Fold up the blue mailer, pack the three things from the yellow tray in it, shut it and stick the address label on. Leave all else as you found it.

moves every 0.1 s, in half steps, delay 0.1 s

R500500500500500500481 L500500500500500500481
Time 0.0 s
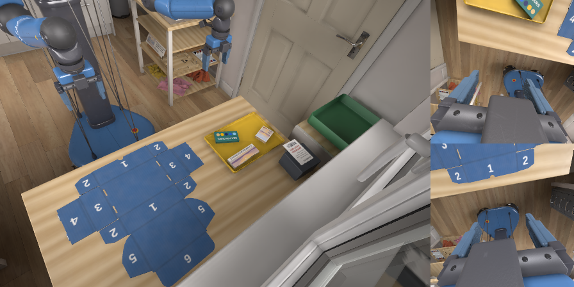C553 R412646387500600500422500438094e353611435 L519647458500600500422500438094e452605498

R500510479496500498500 L487510477498500499500
R501528446492498494462 L467528442496498495462
R503540425491498491500 L454540419494498494500
R503542418491498491460 L452540411492498494460
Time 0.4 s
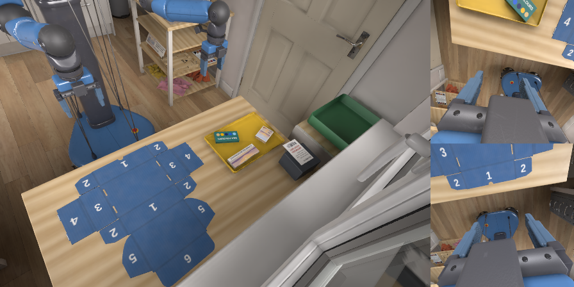C553 R413650380503600496422500437085e353611434 L514651450502600498422500437070e449606497

R503542418489498492460 L454540412492498494500
R504540420487500491460 L454540415492500494470
R503540422487500491470 L454540417491498495500
R504538420489498492466 L454540417491498495477
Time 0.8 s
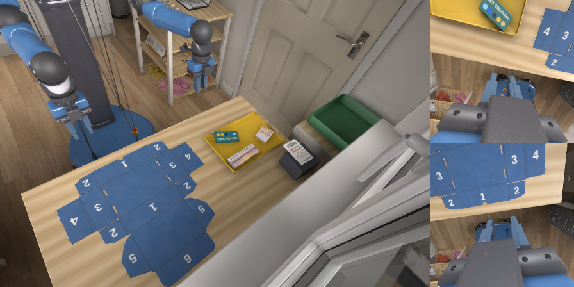C553 R414661359510599488423500436020e355609426 L503661428507599492423500436019e443606491

R504540420489498492500 L454540415492498494500
R504540420488498489500 L454540415492498494500
R502530440 L467528438
R501512473495500497500 L484510474
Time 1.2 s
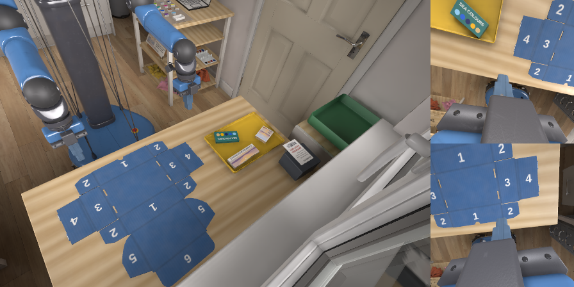C553 R414669345516597482424500435000e357606420 L494669412511599488424500435000e441605485

hold
hold
R501496503500500500500
hold
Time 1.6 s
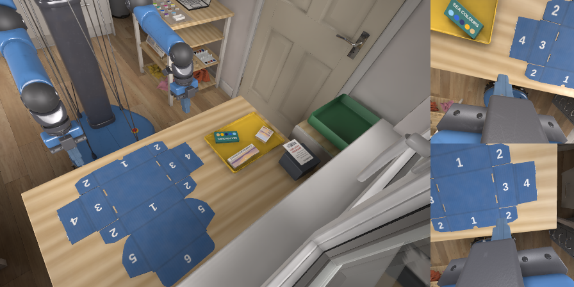C553 R415669343517597480424500435000e357605418 L493670411511599487424500435000e441604483

hold
R498502499 B503499500
B507498499
B512496499
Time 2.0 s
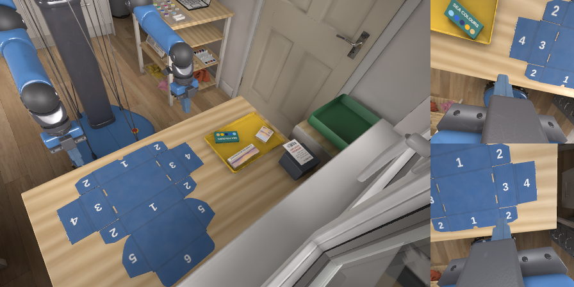C553 R414669342517597480424500435000e357605418 L493670410511599487424500435000e441604483

B516495499
R502502496 B520494499
B523493498
B526492498
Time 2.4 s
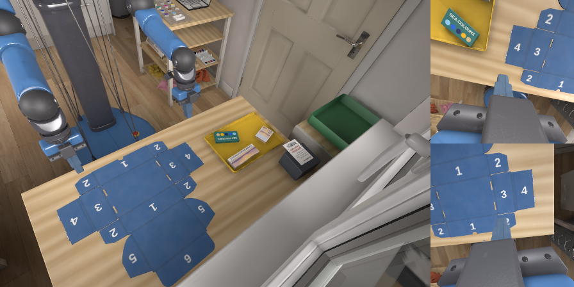C553 R417669335517597480424500436000e359605412 L496670402511599487424500435000e444604476

B529491498
L500500500 B531491498
B531491497
B531490497
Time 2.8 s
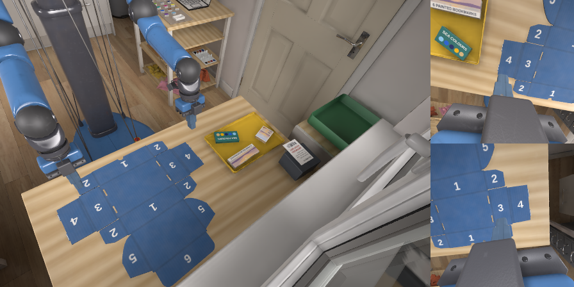C553 R421670320516597480423500436000e365605396 L501670386511599487423500436000e450604460

B532490498
B531491498
B529491498
L500500500498500499500 B527491498
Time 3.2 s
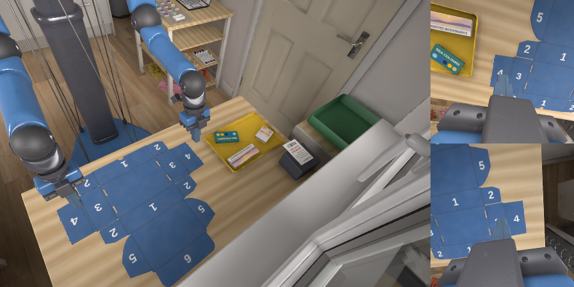C553 R425670307516597480423500437000e368605385 L505670374511599487423500436000e454604449

L499498502 B525492498
B522494498
B518495498
B514496499
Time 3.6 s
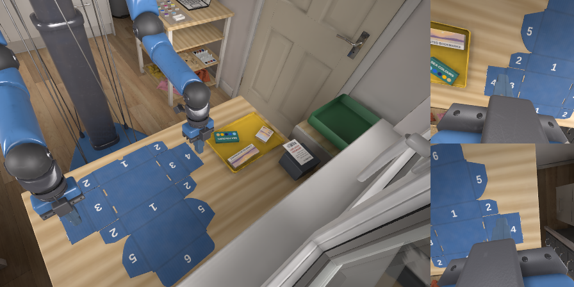C553 R428670296516597480422500437000e372605374 L508670362511598487422500437000e457604438

B509497500
B505499500
hold
hold
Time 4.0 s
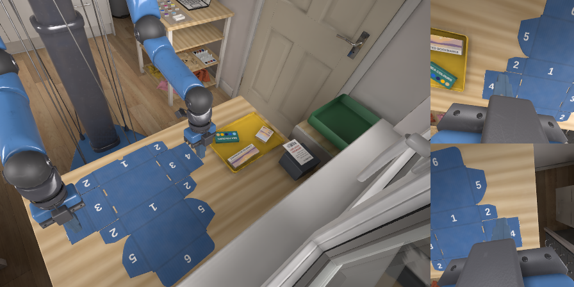C553 R429670293516597480422500437000e374605370 L509670358511598487422500437000e459604433

hold
hold
hold
hold
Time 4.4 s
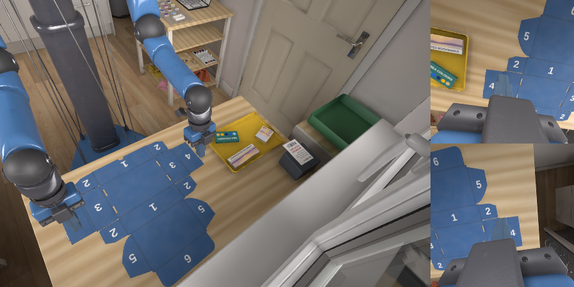C553 R429669293516597480422500437000e373605370 L509670359511598486422500437000e459604434

R500504500 L500504500
R499516502e500518500 L499516502e500518500
R499532502e500536500 L499534502e500536500
R500544500e500544500 L500546500e500544500
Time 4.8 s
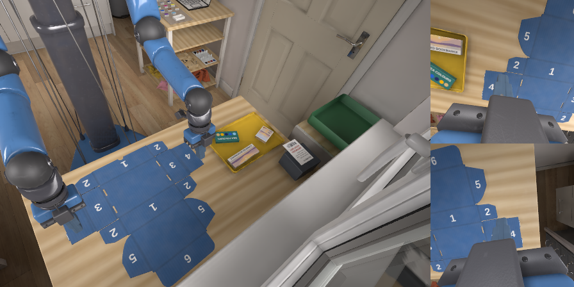C553 R429673293516597480422500437000e374606370 L509673359511598486422500437000e459606433

R501546498e501542498 L501546498e501542498
R501544498e500542500 L500542500e500542500
R500530500e499538502 L500528500e499540502
R499512502 L499512502
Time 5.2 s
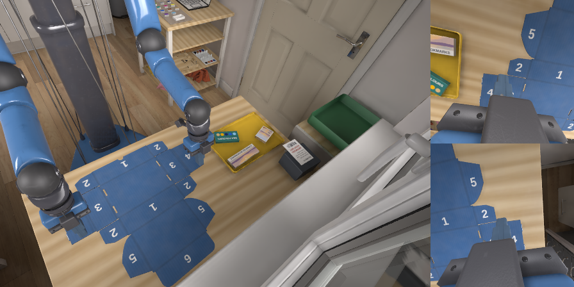C553 R429683293516597480422500437000e374616370 L509683359511598486422500437000e459615433

hold
hold
L500500500
hold
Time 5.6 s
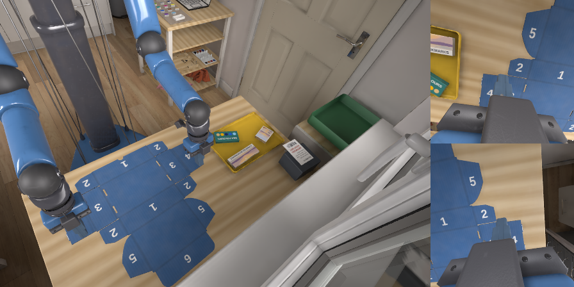C553 R429683293516597480422500437000e374618370 L509683359511598486422500437000e459618433

R501506498 L501506498
R507536499 L501536494
R514568499 L499568488
R517582498 L499584488
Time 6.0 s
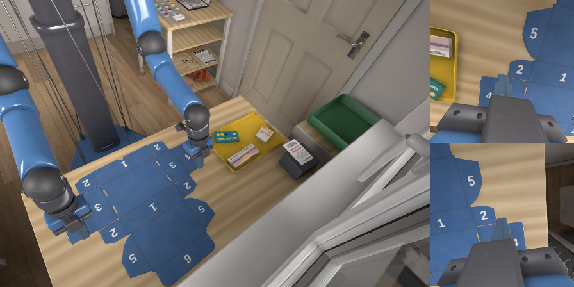C553 R430689293516597480422500437000e374618369 L509689358511598486422500437000e460617432

R514580499 L502582488
R509564500 L500562491
R504544502 L499542497
R499526502 L499526502
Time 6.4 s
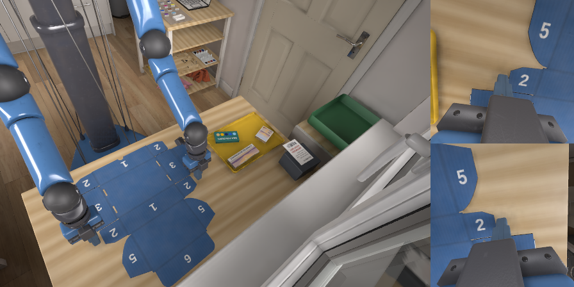C553 R433706293516597480422500437000e381611361 L510706355511598487422500437000e465610423

R499514502 L498514504
R503506504 L496506500
R506504506 L493506496
R508506506 L489506494
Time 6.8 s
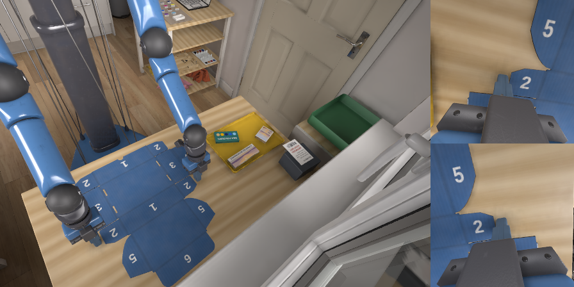C553 R433707293516597479422500437000e383609360 L509707356512598486422500437000e466608421

R510506507 L489506492
L490506493
hold
L495506497
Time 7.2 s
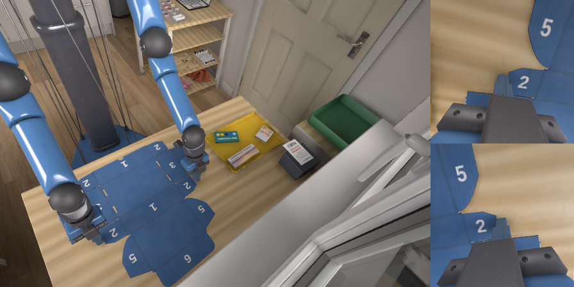C553 R434707294516597479422499437000e383609360 L508707355512598487422501437000e466607420

hold
R504502502 L495504497
R505488503 L495490497
R505472503 L495474497
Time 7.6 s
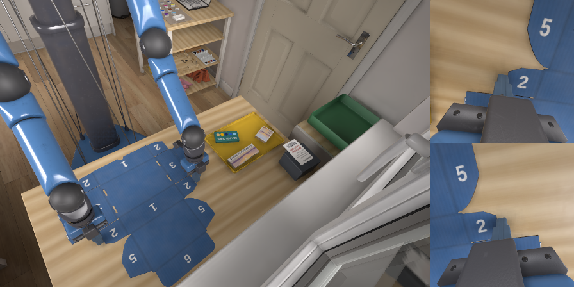C553 R434707294516597480422499437000e383610360 L508707355512598487422501437000e466608420

R506462506 L492462494
R508460511 L488460493
R511462513 L484462492
R512472511501500498500 L487470491499500502500
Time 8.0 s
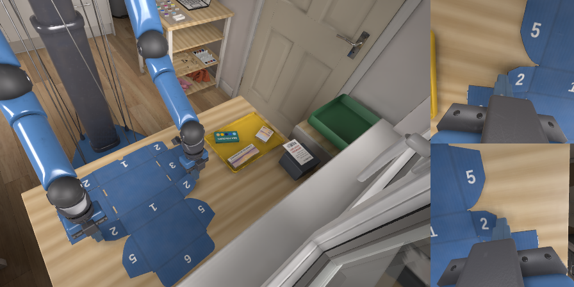C553 R435699295516597480422499437000e380614365 L507700354512598487422501437000e462612425

R492500494506500494500 L508500506496500507500
R472530476511500488500 L528530519491500513500
R476546476512500486500 L528546519488500514500
R489546487510500485500 L513546509489500512500
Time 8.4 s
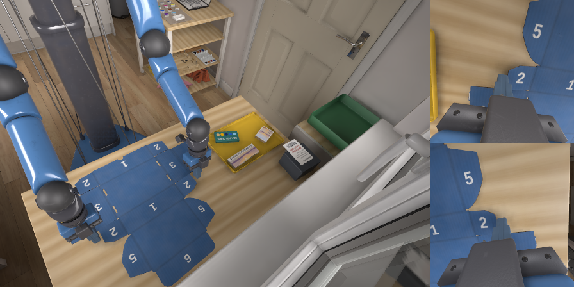C553 R433702293522596485422507437000e378614364 L509702356505598482423493437000e464613427

R495526497 L504528505494500508500
R497506501
hold
hold
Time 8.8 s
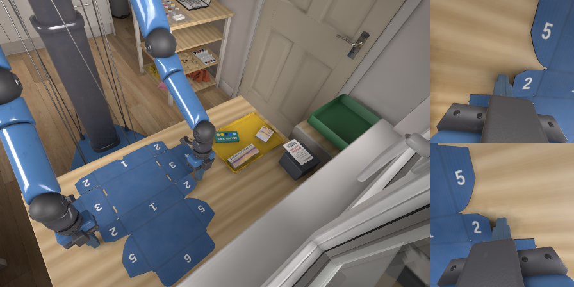C553 R432707292527596488423514438000e379609357 L510707356500598478423486438000e469609425

hold
hold
R509500509503500499500 L490496493499500502500
R517494516504500497500 L481490488496500503500
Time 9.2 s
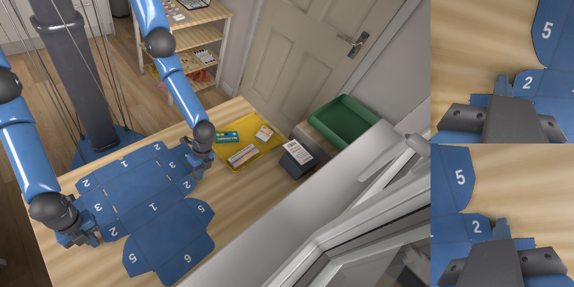C553 R432706292527596488423514438000e379609357 L510707356500598478423486438000e469609425

R517480516506500494500 L481480490494500508500
R513468514508498489500 L485470490492500511500
R514466512509498487500 L485466490490500511500
R518470517507500490500 L482470486493500510500
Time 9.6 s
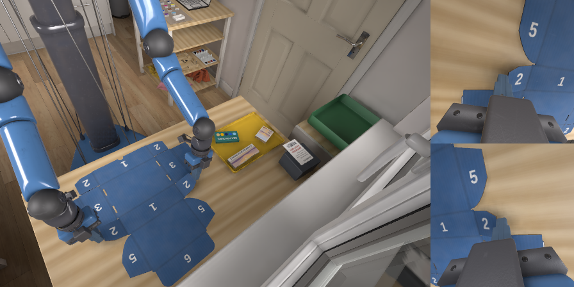C553 R435701295532594493424521438000e378612360 L507702354495596473424479438000e467612427

R522472518506500494500 L479474484
R521478525 L476478485
R504488543501502498500 L477490513499502502500
R483496561500504500500 L478496545
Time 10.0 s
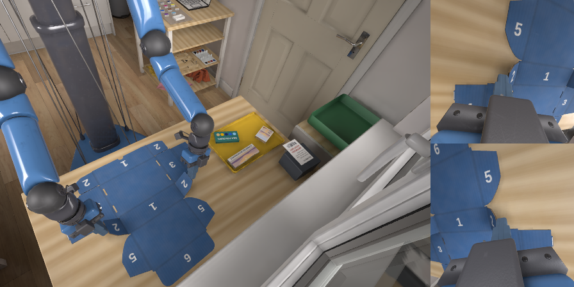C553 R439696302536593496425526439000e375617367 L502696353491595471425475439000e462616432

R472498571500504500500 L477498560498504499500
R476496571500504500500 L477496556498504499500
R501492555 L472490524
R527488535 L465486486500502500500
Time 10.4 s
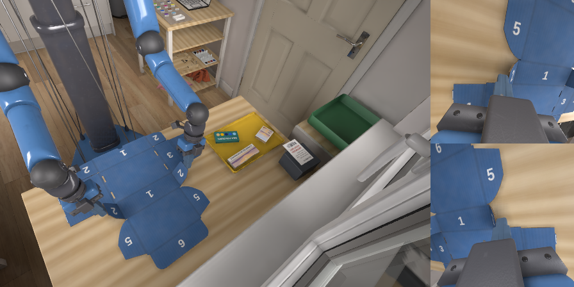C553 R434695315535593495423526441000e368623379 L497695363491595470424474441000e457622442

R541490526 L460490468
R542496527 L460498465
R541504529 L460506468
R540514532 L461514471
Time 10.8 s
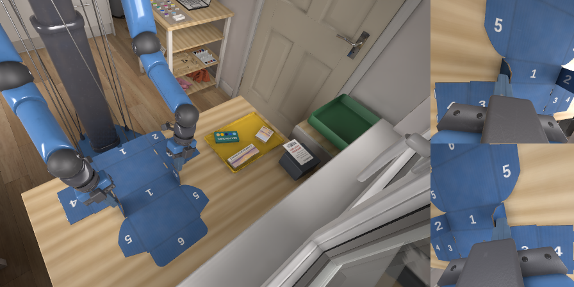C553 R443694321535594495423526441000e369624383 L489694356491595471423474442000e453622441

R536524530496500503500 L463526476502500496500
R532532526494500506500 L466534478506500494500
R529538522494500506500 L471536478506500494500
R526536518495500504500 L475534480505500496500
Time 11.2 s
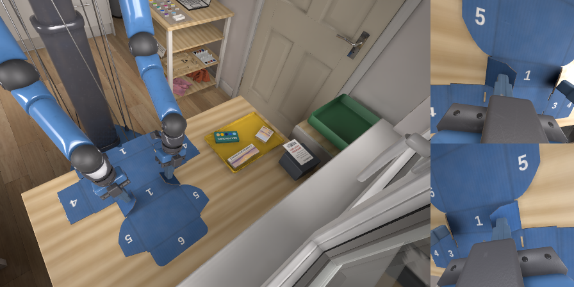C553 R451699328532594492422521441000e373623383 L481700351494596473422479441000e452621436

R515522510498500504500 L484522487502500496500
hold
R499498502
hold
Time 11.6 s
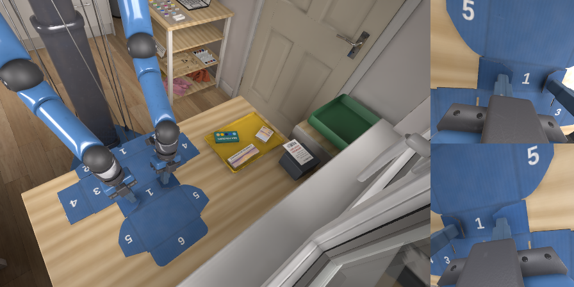C553 R453704329530595491422519441000e377622382 L478704349496597475422481441000e451619433

hold
hold
R482474486503500495500 L518474514497500505500
R466448475506498492500 L535446528494500508500
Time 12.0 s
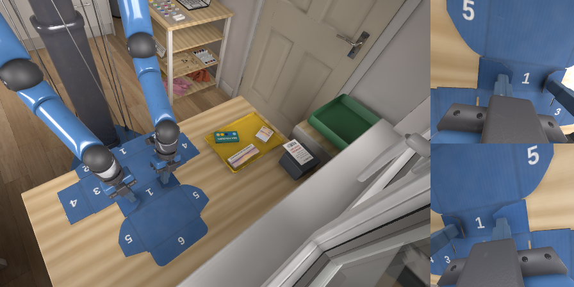C553 R452701328532595492422521441000e375622383 L480702350494596474422479441000e451620434

R469436490505492498500 L530432541
R484436514502484505510 L512430549497500501500
R493454530499476511500 L488444561498498495500
R497474539499470515524 L464464572500498491500
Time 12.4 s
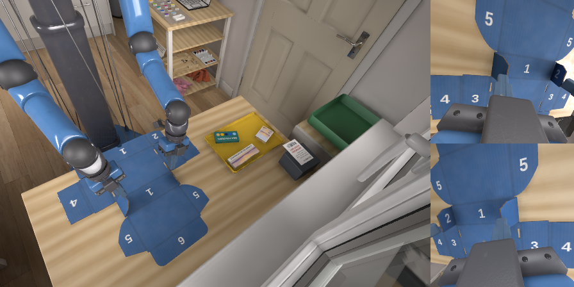C553 R447689329531595496427521435000e371624384 L483689358493595471423476441000e450624443

R498492542498470517500 L448488577501500489500
R496506538497470519540 L441506577502500488500
R494514537497470519500 L438514578502498488500
R492516537498470517528 L437516577500498487500
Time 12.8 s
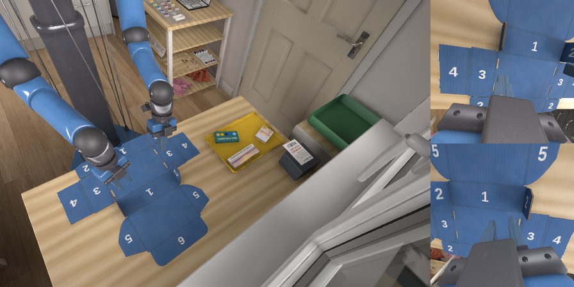C553 R447689338518598500443511419035e372624386 L472687375502596472421484440000e439629462

R492520537498468517500 L434518574499498488500
R492526537498470517516 L431520567501498489500
R493548530498472517500 L424524557501500489500
R492568523497476514500 L418528545501500489500
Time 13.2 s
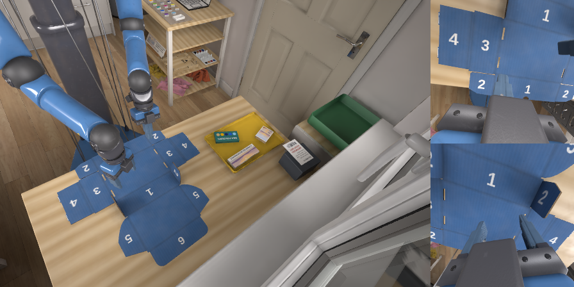C553 R445694346505600501462503408070e375623388 L456691391511595472421492439000e432628483

R496560512498486508500 L413532531502498492500
R499542502 L410536520502498492500
R500530500 L408536515499500493500
R500520500 L414532513501500494500
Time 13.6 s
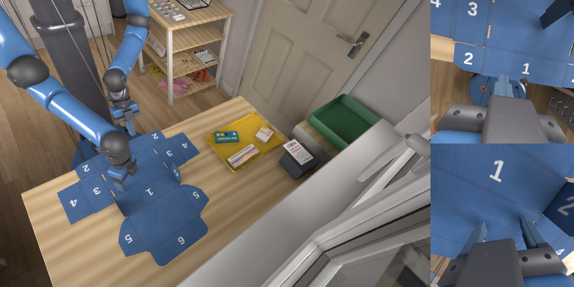C553 R444707348499600500471500404070e379622387 L437698397519594473421498438000e437626491

R500514500 L448520509
R500520500 L483508502500500500500
R500520500500500500500
hold
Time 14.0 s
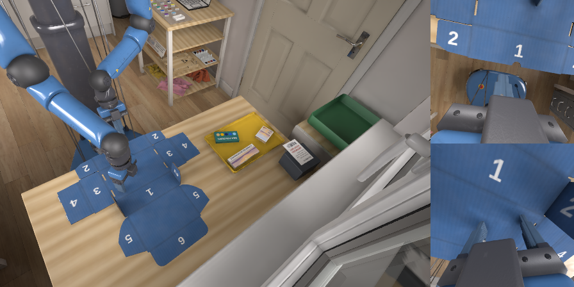C553 R444707348500600500471500404070e380621386 L427702400522594472421500438000e442627488

hold
hold
hold
L502500496
L503500495
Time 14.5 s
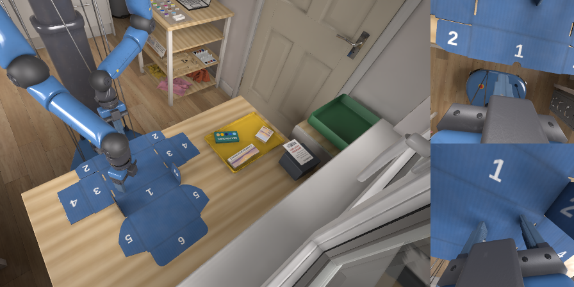C553 R444707348500600500471500404070e380621386 L427702399522594473421500438000e441627488

L506500494
hold
hold
hold
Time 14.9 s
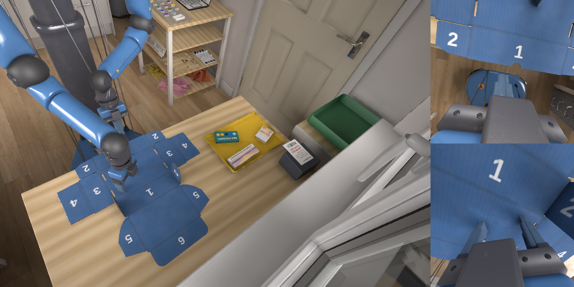C553 R444707348500600500471500404070e380621386 L428702399521594473421500438000e441627488

L506532492
L511558488
L514550482
L516526479
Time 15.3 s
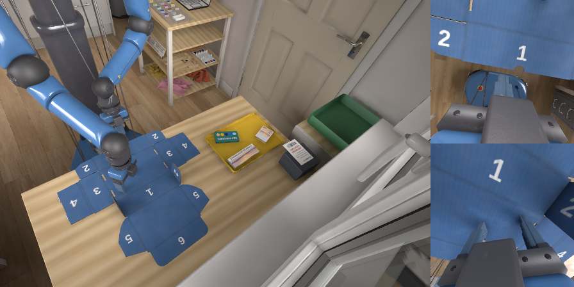C553 R444707348500600500471500404070e380621386 L429709398522594473421500438000e440627485

L514498482498500499500
L511476488495500497500
L510466489494500494500
L512462486492500494500
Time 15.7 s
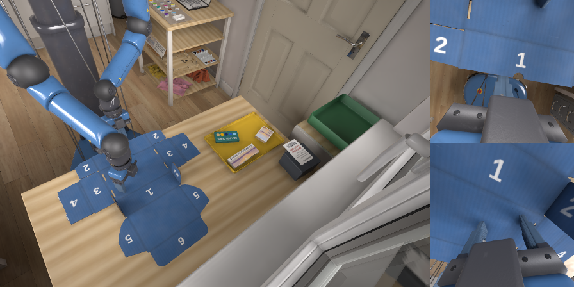C553 R444707348500600500470500404069e380621386 L432707395524593470421500438000e439628485

L517458477489500492500
L521458468487500491500
L529462454483500489500
R494522503 L538470445482500486500
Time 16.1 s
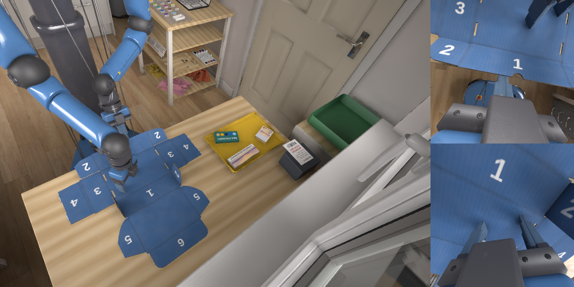C553 R445707348500600500470500404069e381621386 L436698390530588462421500438000e440627486

L542482441480500483500
L545496440478500482500
L545506440475500482500
L542512445477500483500
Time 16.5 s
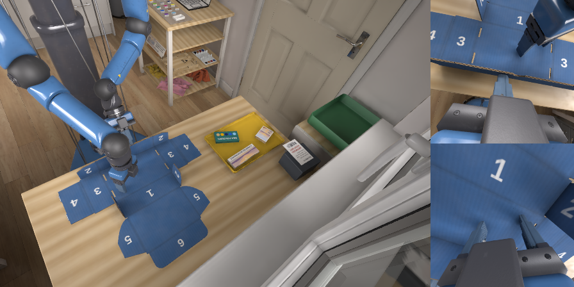C553 R445707348500600500470500404069e381621386 L444697379539578451421500438000e438628483

L539498448486500488500
L536480453492500494500
L523482469
hold
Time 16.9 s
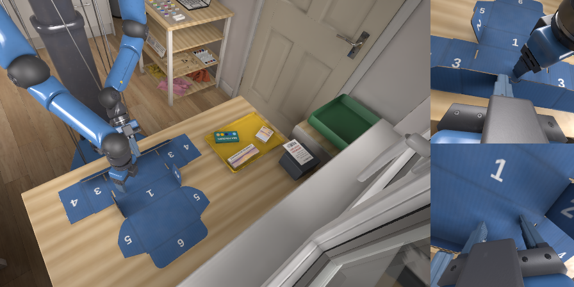C553 R445707348501600500470500405069e381621386 L451695369544570443421500438000e436629477

L505500496
hold
hold
L479510527506500506500
L455518555513500509500
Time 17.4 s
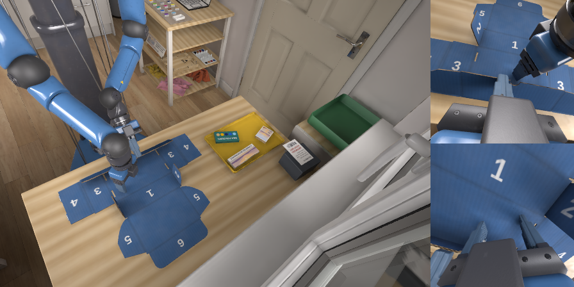C553 R445707348501600500470500405069e381621386 L452695369544569443421500438000e436629477

L447512570523500517500
L453500568526500523500
L479504566526502527500
L509514568524502531500
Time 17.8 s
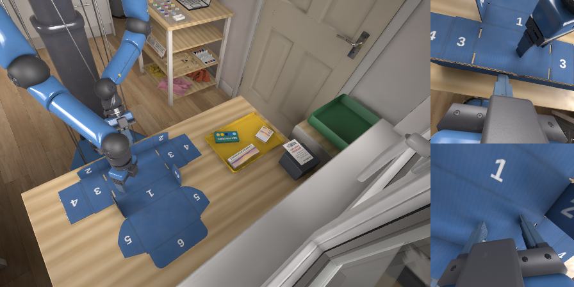C553 R445707348501600500470500405069e381621386 L441696382536581454421499438000e438628484

L534516568519504533500
L551514566516504533500
L559512560514504533500
L560510554513504532500
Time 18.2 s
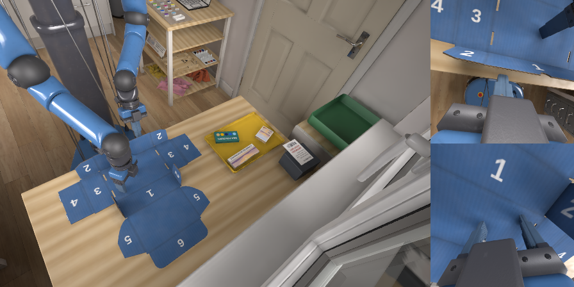C553 R445707348500600500470500405069e381621386 L449699399510594468421488440000e429625495

L562510549514504530500
L568510543514504530500
L554506531511504522500
L525502513506502510500
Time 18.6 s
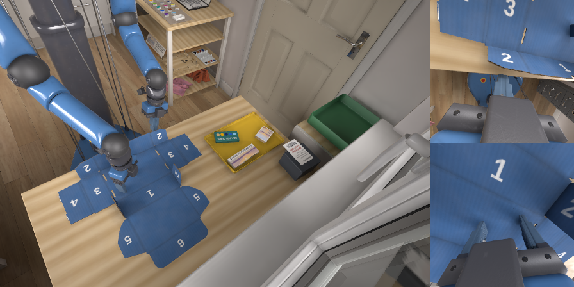C553 R445707348501600500470500405069e381621386 L461701409489596475423476440000e423626487

L505502503
hold
hold
hold
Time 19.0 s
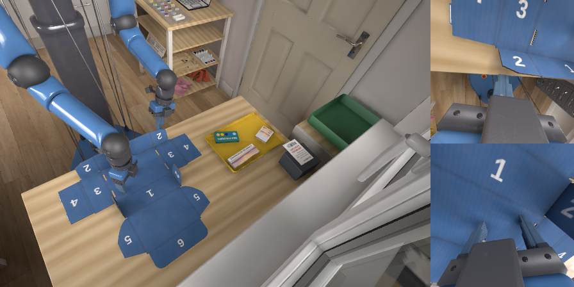C553 R445707348501600500470500405069e381621386 L464701411485596477424474441000e423627484

hold
L501504498
hold
hold
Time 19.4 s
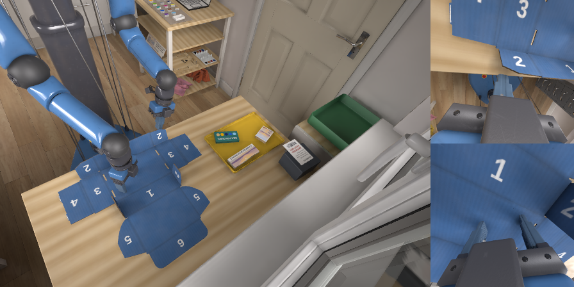C553 R445707348500600500470500405069e381621386 L464701411485596477424474440000e423627484

L506500494
L526494476500502500500
L545488454500504500500
L538482441
